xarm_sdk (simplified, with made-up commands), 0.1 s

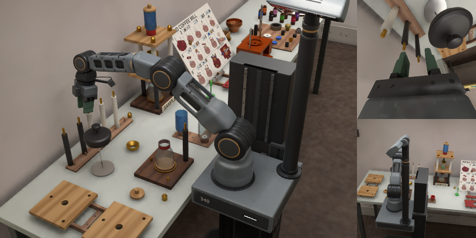R 134 -595 1075, 16 -7 -98, 41 91 1, 38. Base. Camera 1181 471 2006, -70 -43 -57, -51 86 -3
arm.set_servo_cartesian([134.0, -594.6, 1075.4, 179.6, 10.0, 155.5])
arm.set_gripper_position(343)
base.move(0.0, 0.0, 0.0)

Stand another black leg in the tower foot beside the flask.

arm.set_servo_cartesian([127.3, -625.6, 1052.2, 180.1, 10.0, 152.1])
